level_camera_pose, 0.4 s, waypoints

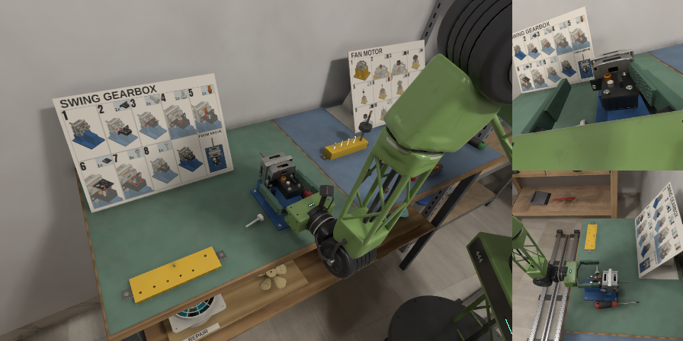R 112 565 581, -54 0 84, 84 0 54, 104. Base. Camera 680, 5 67 74, 100 -8 0
R528641395446500584584500554104 B500500500

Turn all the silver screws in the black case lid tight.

R525641396446500584584500554104 B500500499
